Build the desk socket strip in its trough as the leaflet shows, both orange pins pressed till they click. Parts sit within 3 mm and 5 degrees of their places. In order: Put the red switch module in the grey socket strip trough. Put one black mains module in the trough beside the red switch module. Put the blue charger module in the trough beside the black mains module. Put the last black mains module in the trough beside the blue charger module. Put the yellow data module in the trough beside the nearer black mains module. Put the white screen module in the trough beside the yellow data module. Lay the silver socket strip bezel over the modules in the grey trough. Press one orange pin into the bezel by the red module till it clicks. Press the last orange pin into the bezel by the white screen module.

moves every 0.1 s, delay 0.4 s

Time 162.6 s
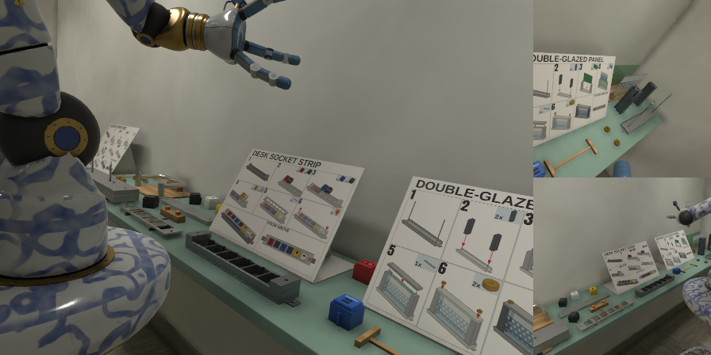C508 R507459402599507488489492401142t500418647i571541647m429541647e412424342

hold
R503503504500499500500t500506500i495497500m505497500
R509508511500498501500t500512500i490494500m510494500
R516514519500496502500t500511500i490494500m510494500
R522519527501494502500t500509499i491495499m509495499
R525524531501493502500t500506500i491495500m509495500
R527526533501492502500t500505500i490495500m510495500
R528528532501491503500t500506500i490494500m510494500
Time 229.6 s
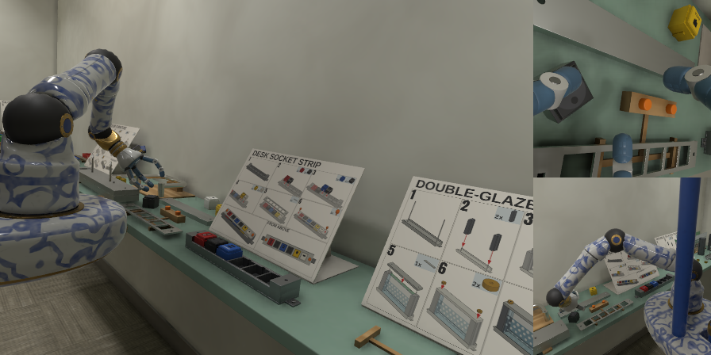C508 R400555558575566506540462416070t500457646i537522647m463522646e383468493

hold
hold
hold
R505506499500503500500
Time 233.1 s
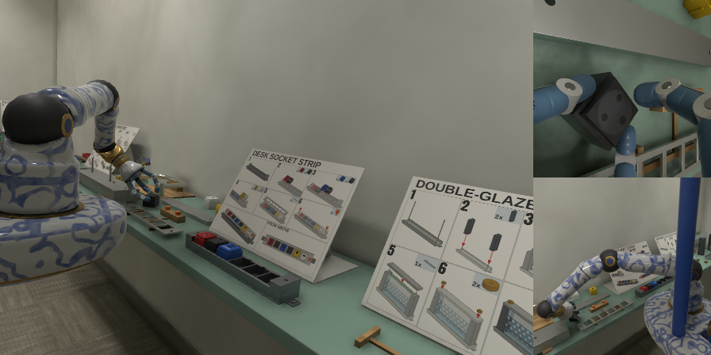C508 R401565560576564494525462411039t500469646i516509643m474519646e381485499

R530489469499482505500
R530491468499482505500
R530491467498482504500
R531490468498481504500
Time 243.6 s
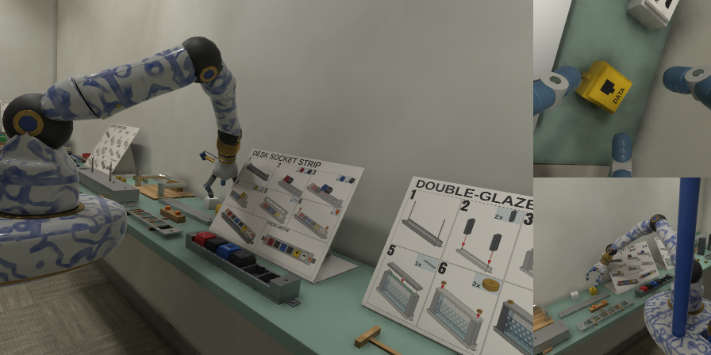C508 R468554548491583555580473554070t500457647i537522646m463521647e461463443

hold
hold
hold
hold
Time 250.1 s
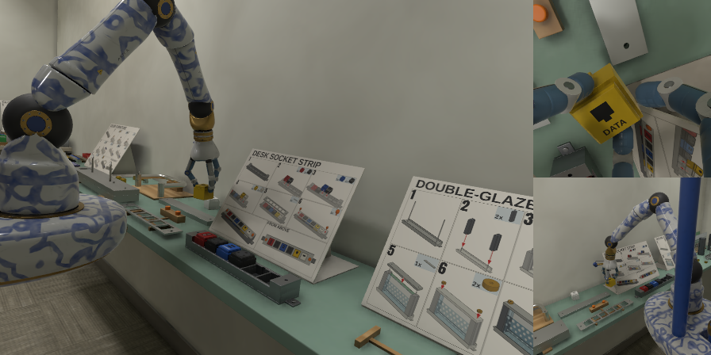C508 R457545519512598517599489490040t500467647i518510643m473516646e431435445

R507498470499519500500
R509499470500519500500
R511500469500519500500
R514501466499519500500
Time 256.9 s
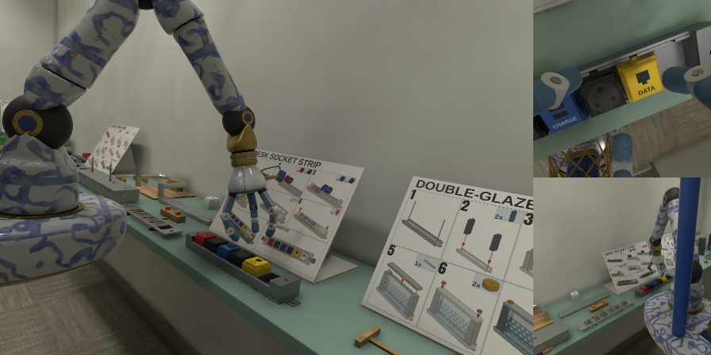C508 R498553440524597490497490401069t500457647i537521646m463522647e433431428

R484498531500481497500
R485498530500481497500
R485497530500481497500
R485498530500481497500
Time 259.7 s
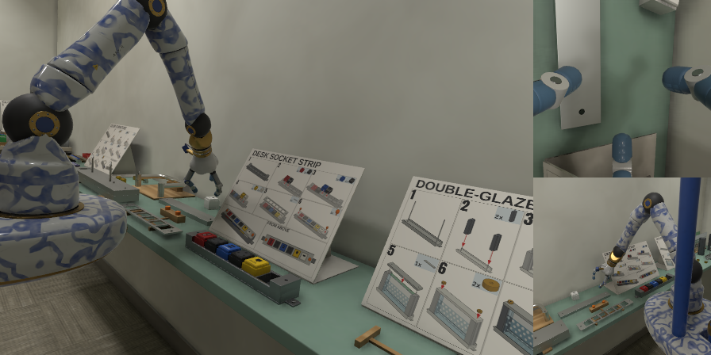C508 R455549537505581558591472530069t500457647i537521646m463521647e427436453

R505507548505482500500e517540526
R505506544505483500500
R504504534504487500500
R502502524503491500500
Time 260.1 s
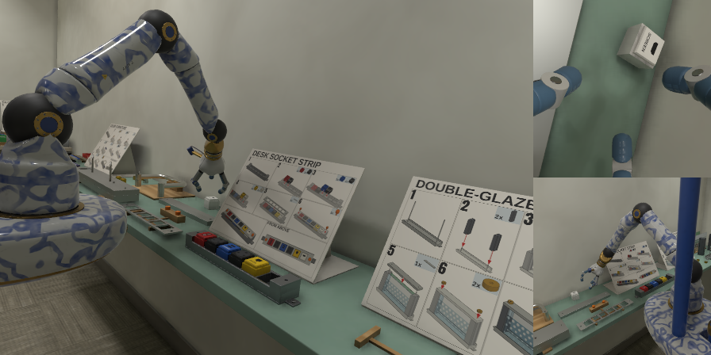C508 R455551556488578561579471553069t500457647i537521646m463521647e430447466

R501501513
hold
hold
hold
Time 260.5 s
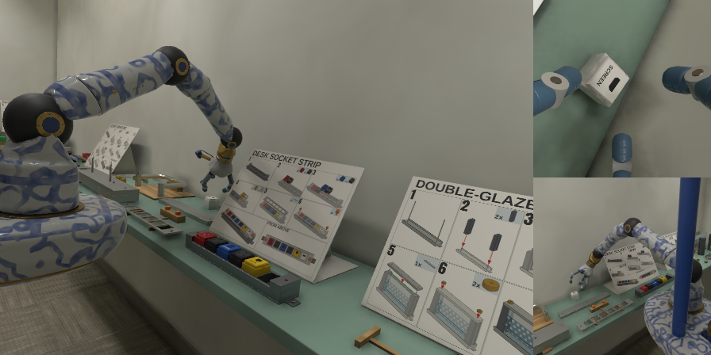C508 R455554574473576560564468570069t500457647i537521646m463521647e435464477

R497507505
R494516510
R494522510500499500500
R497522506
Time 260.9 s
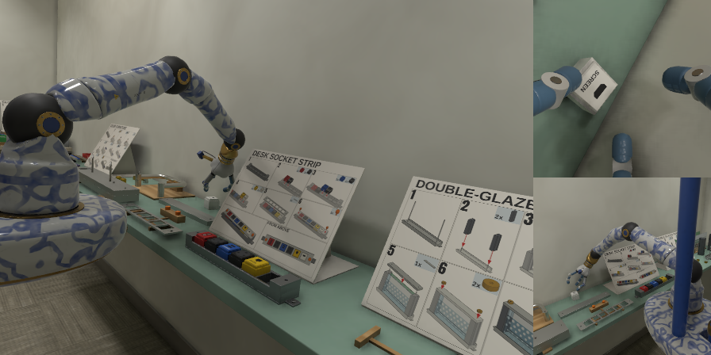C508 R455554577471575560562467571069t500457647i537521646m463521647e436468479

R499520504
R498516503
R499509501
R500503500
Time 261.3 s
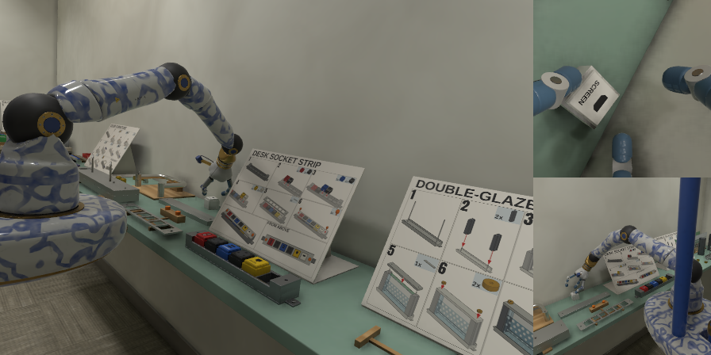C508 R453560580470575560562467572069t500457647i537521646m463521647e436472482

hold
hold
Rt500503500i498499500m503499500
Rt500509500i493496500m507496500
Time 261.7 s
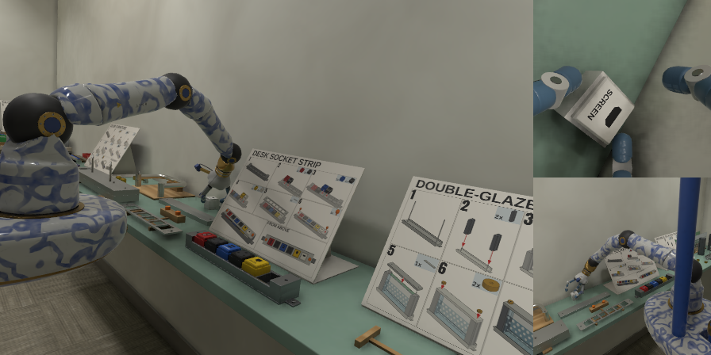C508 R453567581470574560561467572069t500457647i537521646m463521647e436478483

Rt500502500i498499500m502499500
Rt500505499i493496499m507496499
Rt500504500i497498500m503498500
Rt500505500i496498500m504497500
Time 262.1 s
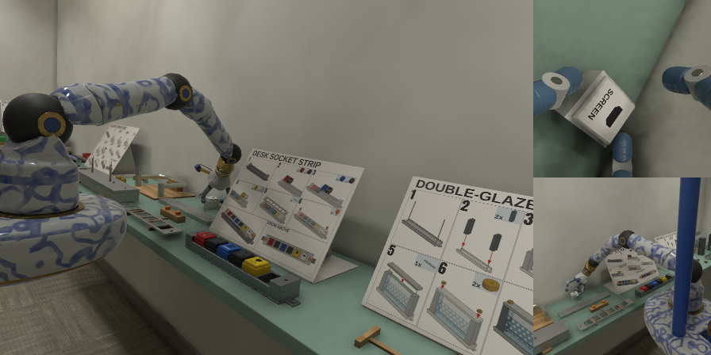C508 R453567581470574560561467572067t500459647i536521646m464521647e436478483

Rt500501500i500500501m501500500
Rt500503499i496498499m505497499
Rt500506498i492495498m509494497
Rt500508497i490494496m511493496
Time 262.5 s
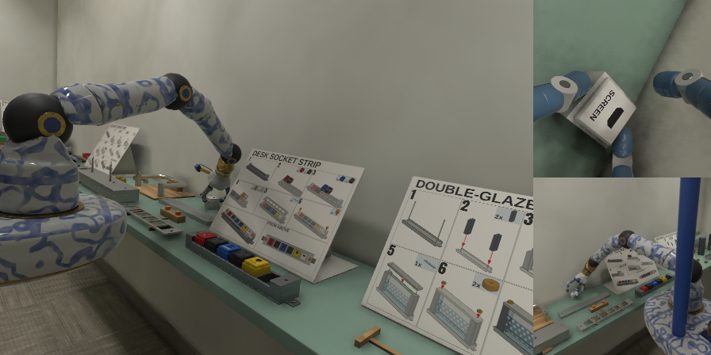C508 R453567581470574560561467572053t500465647i530517646m470518646e436478483

Ri493496498m509493497
Rt500509498i495497499m509491497
R500498500m509490497
R500488500m509489496
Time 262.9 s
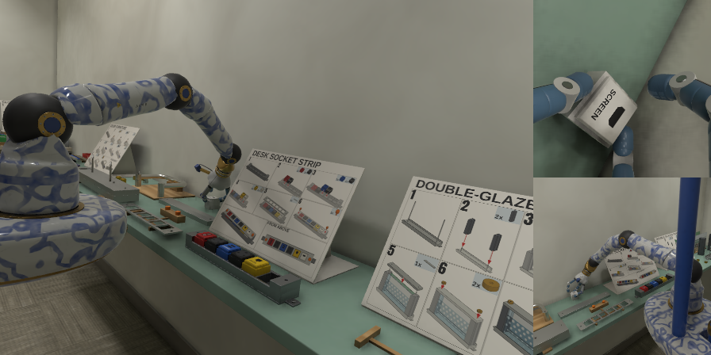C508 R453567581470574560561467572047t500467646i525514645m473517646e436478483

R500477498
R501466488e499471487
R501462476e500461478
R503467462
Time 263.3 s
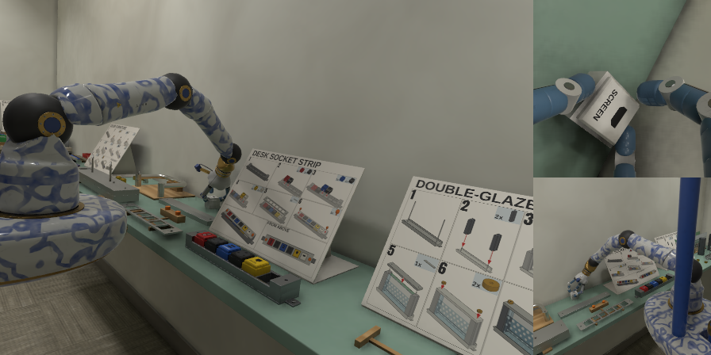C508 R453566581470574560561467572041t500468646i518511643m473519646e436477483

R503475452m508488496
R504480447
R504480446
R504480446499498501500
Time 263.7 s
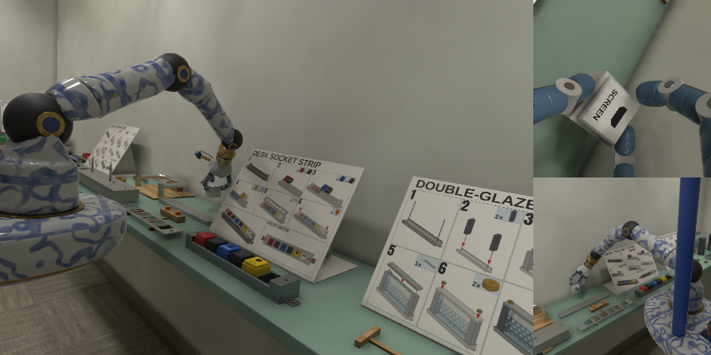C508 R454552574471574560562466571041t500468646i518510643m473519646e436466478

R504480446e497473465
R504481447
R504481447
R505482446
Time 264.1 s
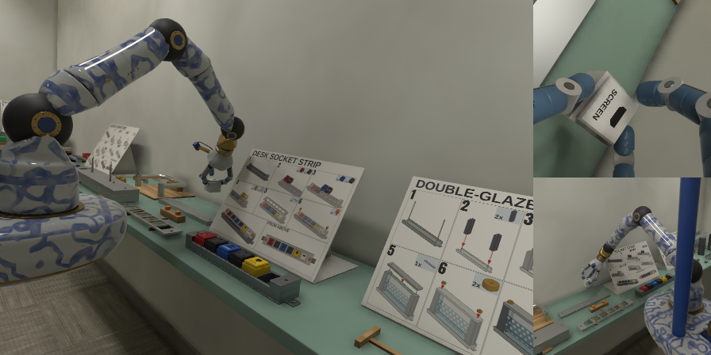C508 R456544552471574561561466571041t500468646i518510643m473518646e436449464

R507484446500498501500
R510487445m508487496
R512490446499498501500
R514494446
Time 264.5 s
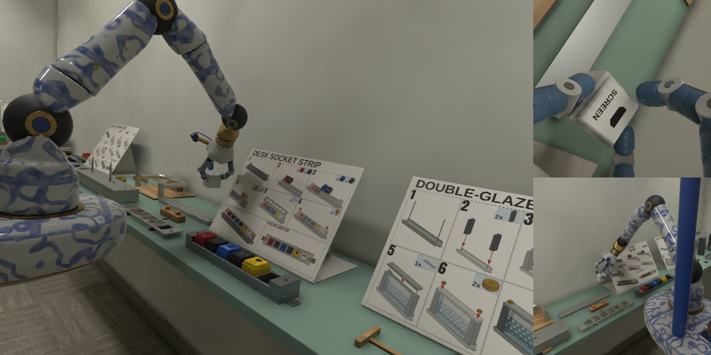C508 R459535530470574560561466572041t500468646i518510643m473518646e433438449

R517498446499498500500
R519503447500497500500
R522506448500497501500e516505483
R525509449499497501500
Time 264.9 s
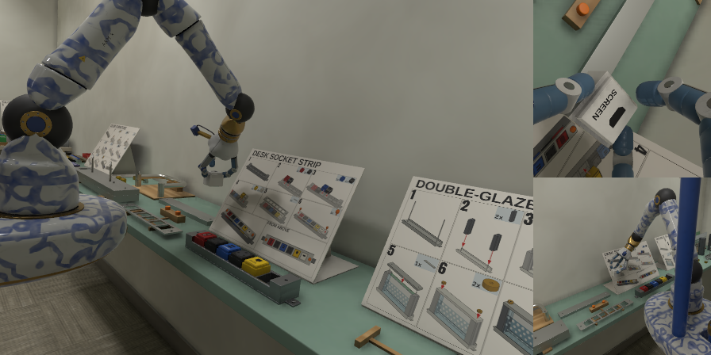C508 R464530507469574560560466573041t500468646i518510643m472517647e430432438

R526512450499497500500
R526514452500497500500
R526514453
R527515452499498500500
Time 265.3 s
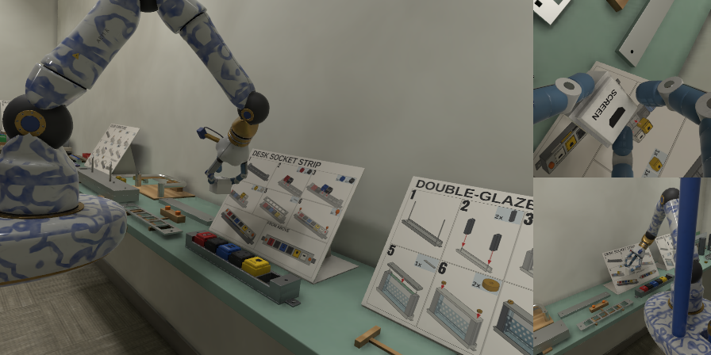C508 R473532485467574559558466574041t500468646i518510643m472517647e433432431

R526515453499497500500
R526515453499497500500e525522481
R527514453500498500500
R527514452500498500500
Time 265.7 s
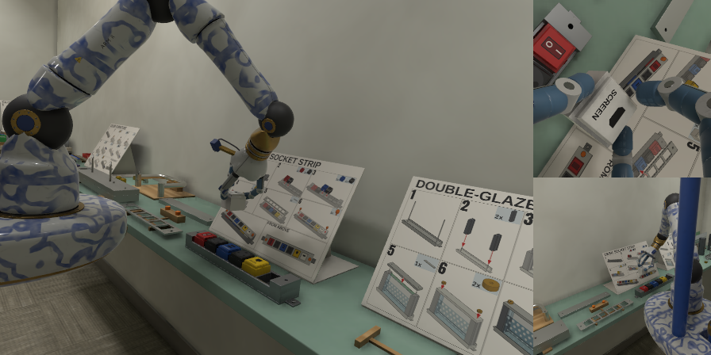C508 R485537465465574558555466576041t500468646i518510643m472517647e443437426

R526514453500498500500
R525514455499498499500
R524513458500498499500
R519510467500498500500
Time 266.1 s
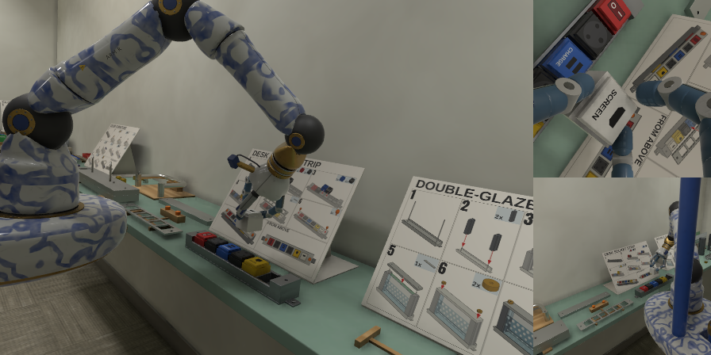C508 R497544444462574556552467579041t500468646i518510643m472517647e454447418

R513507478
R506504490
R502501497
hold
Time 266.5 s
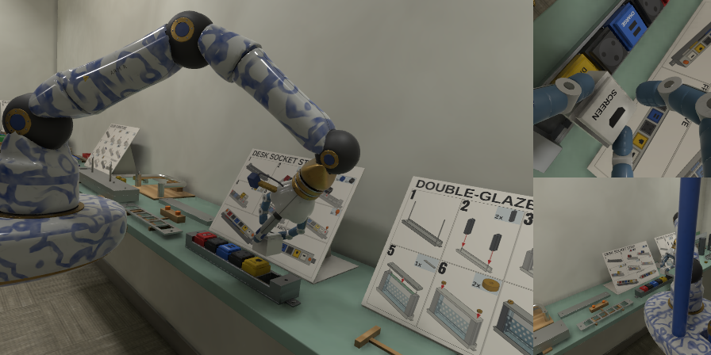C508 R508549426461574555549467581041t500468646i518510643m472517647e463460411

hold
R499503500500499499500
R499507500
R500510500500499499500e502505496
R501511500
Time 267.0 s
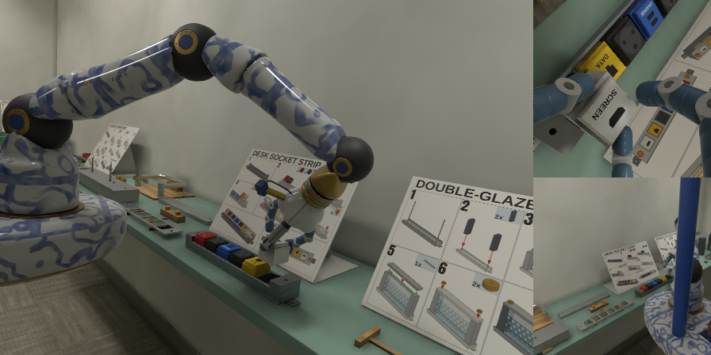C508 R510551422460574554549467581041t500468646i518510643m472517647e466466408

R500513500500499500500
R500514500
R500512500
R500509500
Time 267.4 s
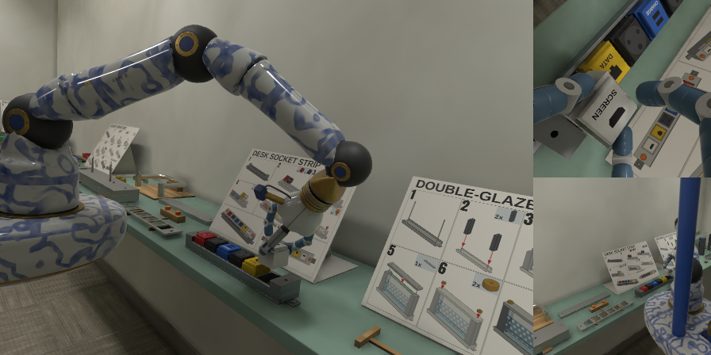C508 R510553422460574554547466581041t500468646i518510643m472517647e466467407

R500507500
R501506500
R500507499
R500509500
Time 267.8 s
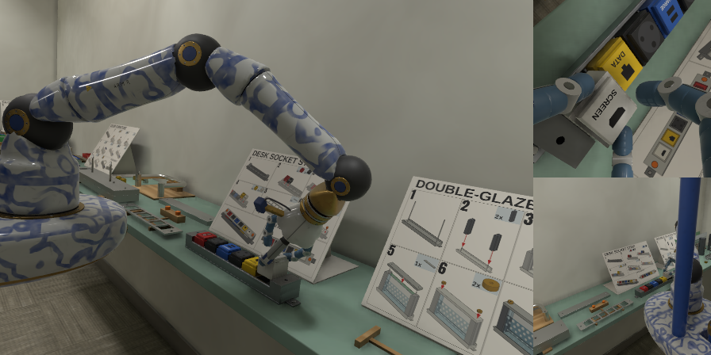C508 R510559422460574554547466582041t500468646i518510643m472517647e468470407

R500510500
R500510500
R500506500
R500502500
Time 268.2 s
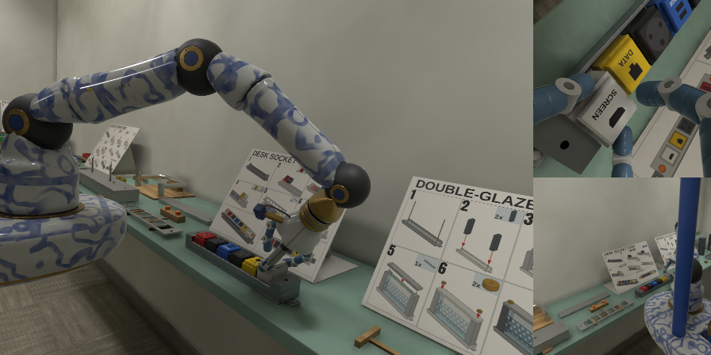C508 R510562422460574553547466582041t500468646i518510643m472517647e469472407

hold
hold
Rt500504499m505494498
Rt500501500m501500500
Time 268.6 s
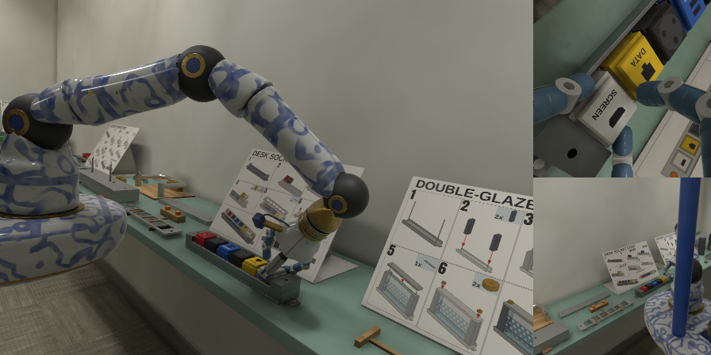C508 R510566422460574553547466582041t500468646i518510643m472517647e470475407

Rt500499500i501501500m499500500
Rt500498500i502501500m498501500
Rt500498500i503502500m498501500
Rt500498500m498501500
Rt500492500i513507502m493503500
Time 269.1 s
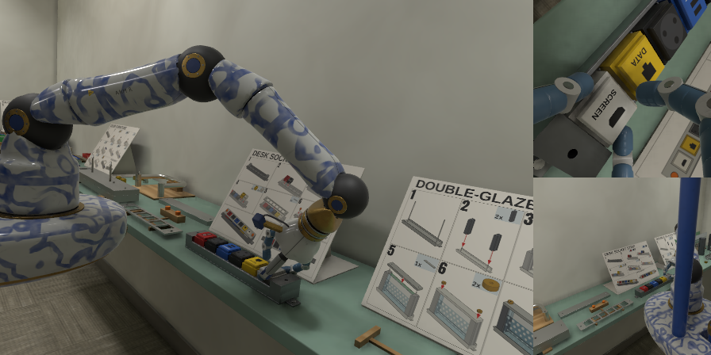C508 R510566422460574553547466582042t500467647i518510643m471518647e470475407

Rt500494500i514508503m494503500
Ri512507503
Rt500499500i507504501
hold
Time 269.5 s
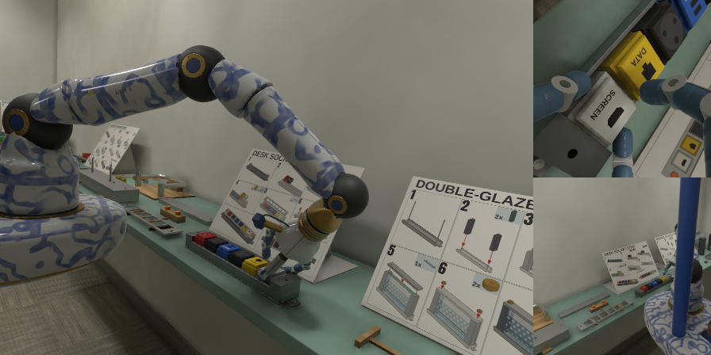C508 R510566422460574553547466582048t500464647i521512643m469519647e470474407

hold
R500494500i501501500
R500484500
R495473504499501499500
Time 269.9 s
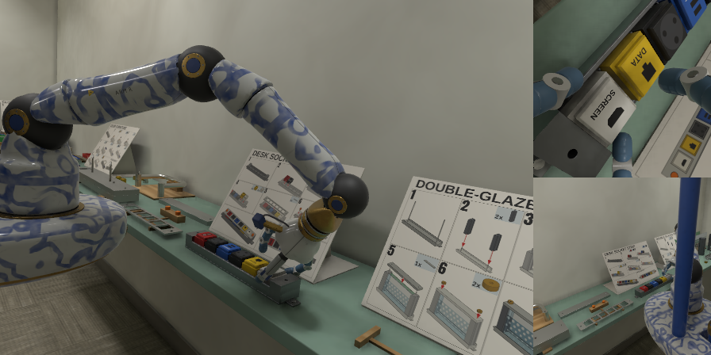C508 R510566422460574553547466582066t500459647i535520646m464521647e470474407

R488466512498501499500e484463509
R479470522496502498500t500494500i505503500m496502500e479456515
R470484532494503498500t500489500i510506500m491505500e474455523
R464494539492504497500t500485500i514508500m487507500e471458527
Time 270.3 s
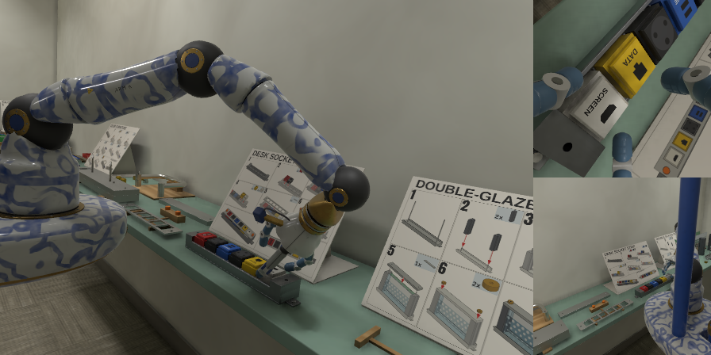C508 R510562422460575553547466582067t500458647i536521646m463521647e469473407

R462497541492504497500
R461497540492503497500i506503500
R461498540492503497500
R462499540492504497500
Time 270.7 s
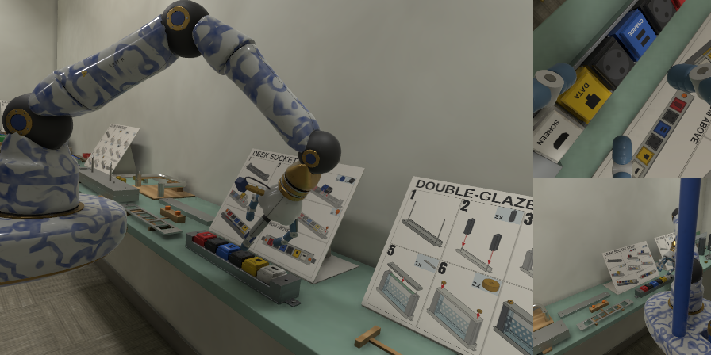C508 R500552432465580550549470582082t500451647i542525647m458524647e460455413

R462499540492504497500
R462500540492504497500
R462501540492504497500e470484515
R463502540493504497500
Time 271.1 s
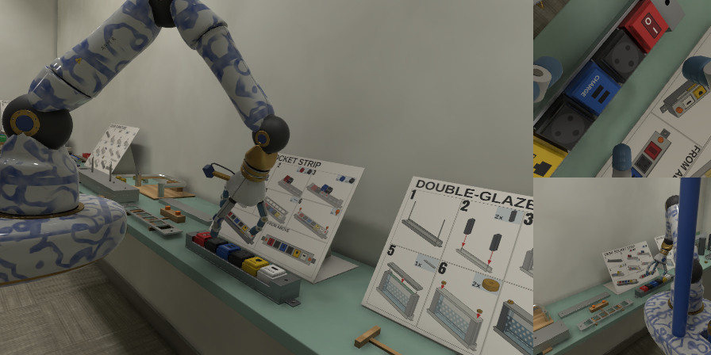C508 R483552449473587542552477582099t500442647i550529647m450528647e446440424

R463503539493504497500
R463505540492504497500
R462506540492505497500
R463507540493505497500
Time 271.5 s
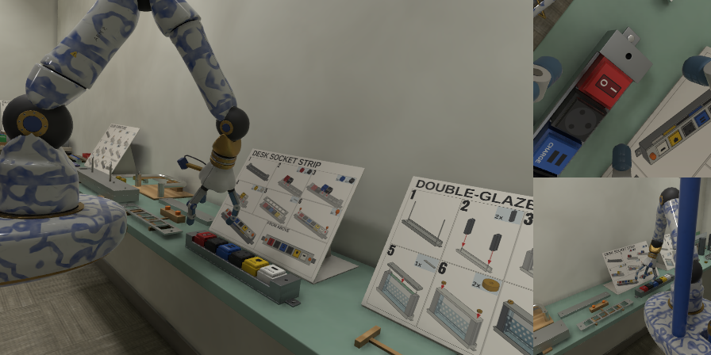C508 R467552465480592533557483581099t500442647i550529647m450528647e432431432

R464508540493504497500
R464509539493504497500e471505535
R463510540493505497500e463508541
R462510540493504497500e458511542
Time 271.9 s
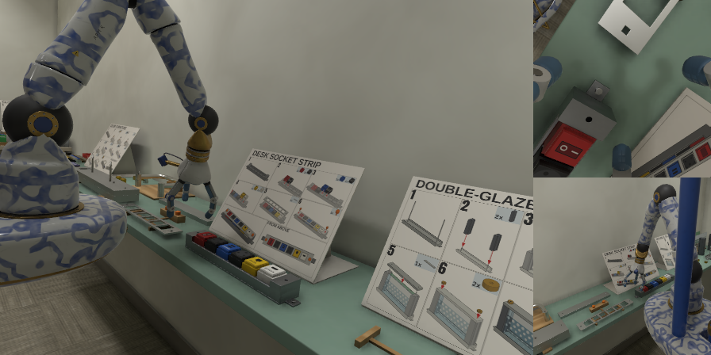C508 R450555482487596523561489578099t500442647i550529647m450528647e420428440

R462510540493504497500e453515541
R463510539493504496500e448520539
R465510537493504496500e443526536
R470508532494503497500e441531531
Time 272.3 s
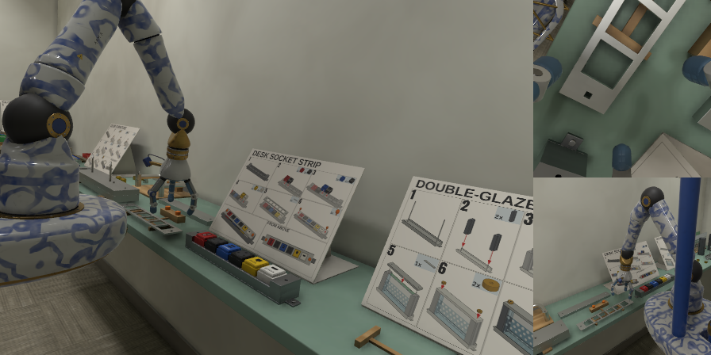C508 R434559498493599514566495575099t500442647i550529647m450528647e408430454

R477506525496502498500e447530523
R486503515e465521513
hold
R499501501500500500500
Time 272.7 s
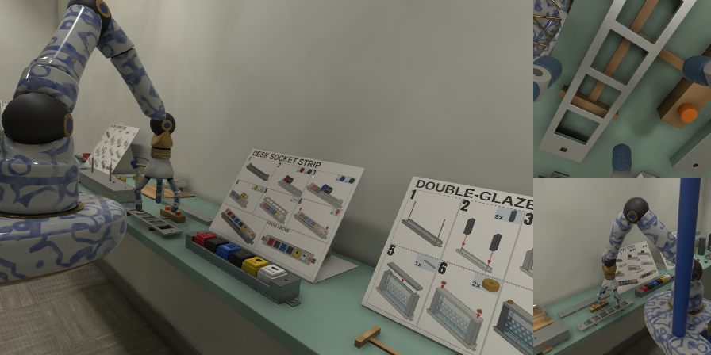C508 R419564513498600503571499571099t500442647i550529647m450528647e386438470

hold
hold
R500506500t500501500i499499500m501500500e496506504
R501513501500501500500e492514509
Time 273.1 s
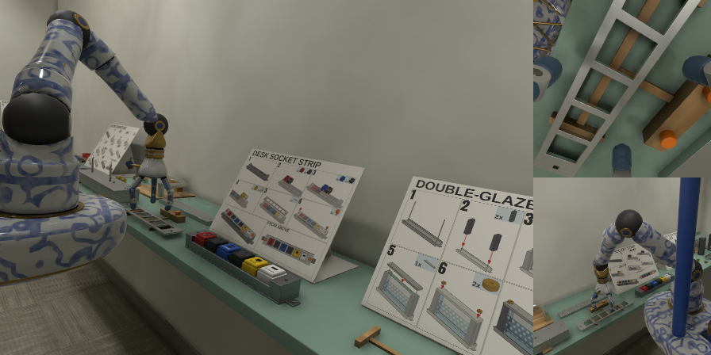C508 R414565518500600500572500570099t500442647i550529647m450528647e370447477

R500517502e491518512
R500518501i499500500e491518511
R500516500e495513509
R500512500
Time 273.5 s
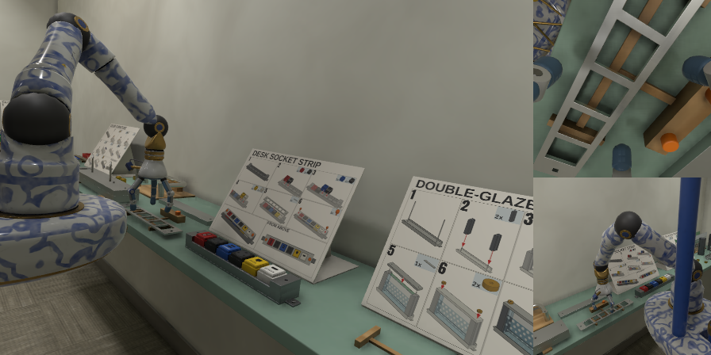C508 R414567518500600500572500570099t500443647i550529647m450529647e370449477

R501506499
hold
hold
hold
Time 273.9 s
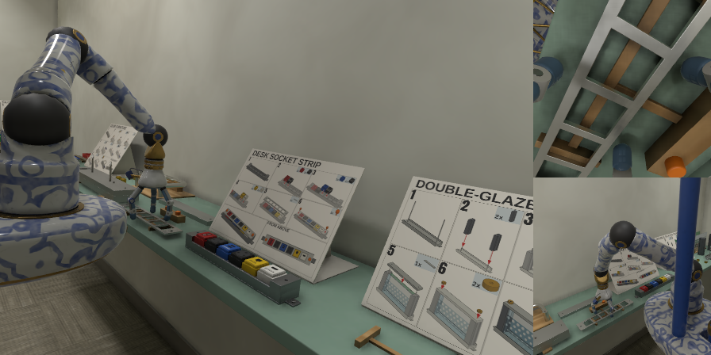C508 R414574519500600500572500569098t500443647i549528647m451529647e366456482

Rt500504500i496497500m504498500
hold
Rt500504500i496497500m504498500
Ri495498500m504498500
R500500500t500502500i495498500m504497500
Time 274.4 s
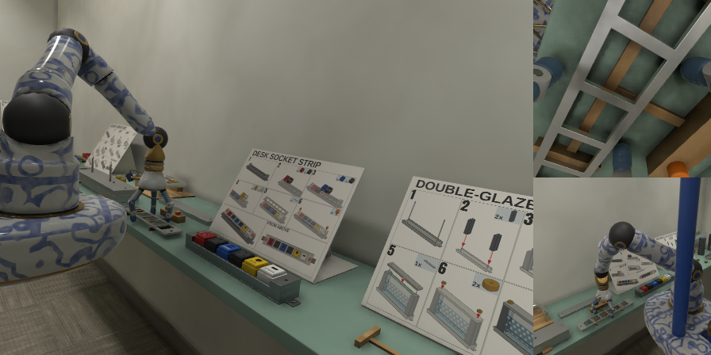C508 R414575519500600500572500569097t500443647i549528647m451529647e367457483

Rt500503500i495498500m504497500
Rt500504500i496497500m504497500
Rt500505500i496497500m504498500
Rt500505500i496497500m504498500
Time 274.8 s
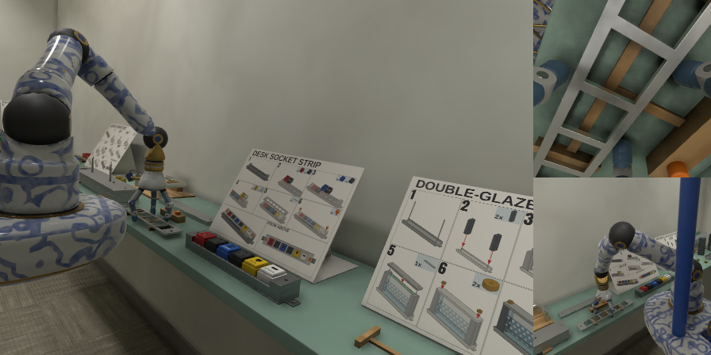C508 R414575519500600500572500569086t500448647i543525647m456526647e367457483

Rt500499500i499500500m504497500
Rt500499500m504497500
Ri501500500m504497500
Rm505497500
hold
Rm505496500
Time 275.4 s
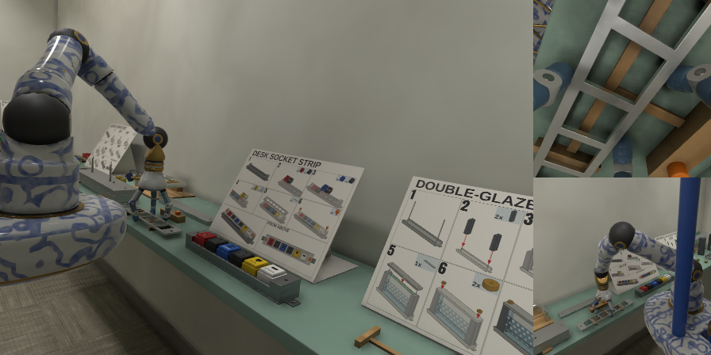C508 R414575519500600500572500569077t500450647i538523647m461523647e367457483

Rm505496499
Rm505496499
Rt500503500i497498500m503497499
Rt500507499i492495499m506495498
Rt500511499i488493498m510492497
R500497500
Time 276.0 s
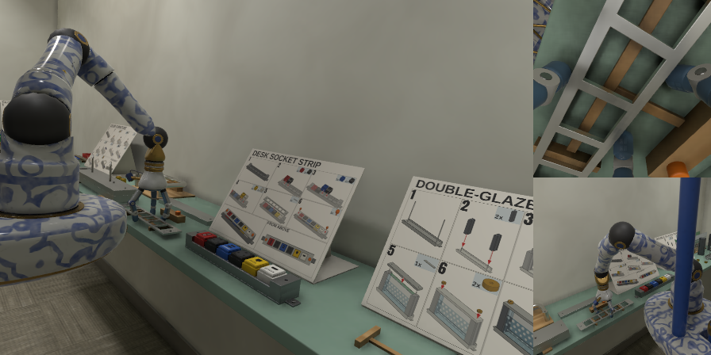C508 R414575519500600500572500569074t500449647i539522647m467521647e367457483

R500492500t500513498i493494498m509491497
R500489500i497494499m506491498
R500490500t500512499i498494499m505490498
R500492500m505489498
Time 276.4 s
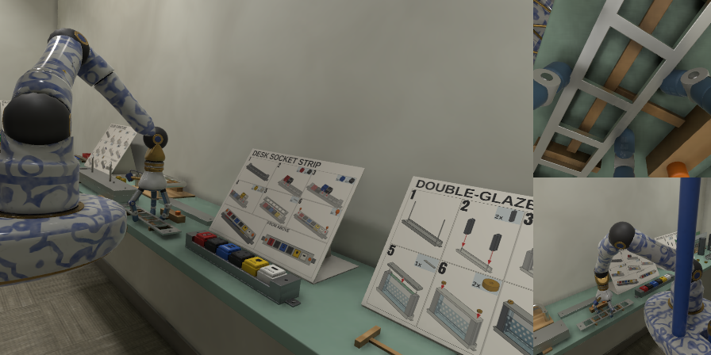C508 R414575519500600500572500569066t500450647i532520646m471520646e367457483

hold
Ri499493499m504489498
hold
hold
